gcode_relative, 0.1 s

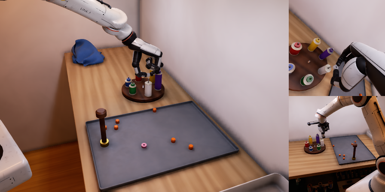R 762 -19 128, -4 -15 -99, 92 -39 3, 5, tips 25 48 154, 26 84 156, 9 64 89, -15 61 79, -31 59 72. Base. Camera 112 -676 603, 58 62 -53, 73 -68 1

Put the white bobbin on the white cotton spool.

G91 G1 X1.5 Y1.1 Z-5.8 A0.0 B0.0 C0.0 S0.0
